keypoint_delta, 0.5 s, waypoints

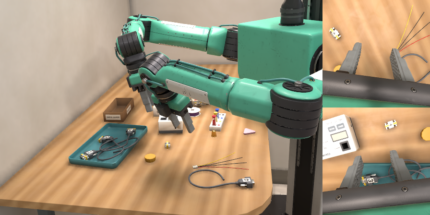R -64 426 1147, 23 97 -4, -17 0 -99, 47. L 34 441 1001, 31 91 29, 67 1 -74, 50. Base. Camera 557, -2 36 93, 100 7 0

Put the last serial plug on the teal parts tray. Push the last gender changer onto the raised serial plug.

R533561449492499510513499508 L591498420486505446534506474 B500500501
